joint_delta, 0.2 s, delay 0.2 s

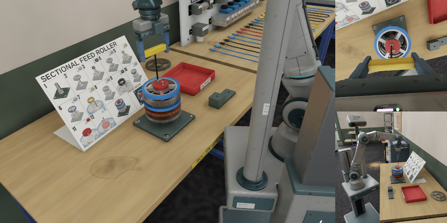R joints -62 16 12 85 -3 80 27, 219 464 293, -1 0 -100, 72 -69 0, 89. Torso joints 459. Base. Camera -630 281 682, 79 15 -59, 13 -99 -7

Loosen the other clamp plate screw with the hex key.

R449499434499516499999490 B500500500
